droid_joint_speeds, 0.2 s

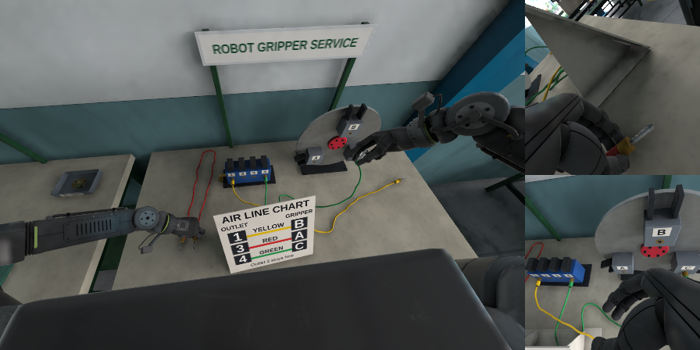R joints 93 98 -92 127 -73 62 -120, 367 -283 345, -27 71 -65, 83 -17 -53, 27, tips 13 19 104, 20 59 106, 5 59 105, -8 34 55, -18 33 50. L joints 63 65 -119 107 110 -23 -81, 305 221 30, 0 0 -100, 6 100 0, 10, tips 13 -27 104, 19 -49 105, 5 -50 104, -8 -34 48, -18 -35 43. Torso joints 865. Base. Camera 121 -8 701, 53 -6 -85, -12 -99 0

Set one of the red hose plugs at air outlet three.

[0.00, 0.00, 0.00, 0.00, 0.00, 0.00, 0.00, 0.66, 0.000, 0.000, 0.000, 0.000, 0.000, 0.000, 0.000, 0.000, 0.000, 0.000, 0.000, 0.000, 0.000, 0.000, 0.000, 0.58, 0.29, -0.22, 0.42, -0.83, 0.15, 1.75, 1.00, 0.000, 0.000, 0.000, 0.000, 0.000, 0.000, 0.000, 0.000, 0.000, 0.000, 0.000, 0.000, 0.000, 0.000, 0.000, 0.000, 0.000, 0.000, 0.00]
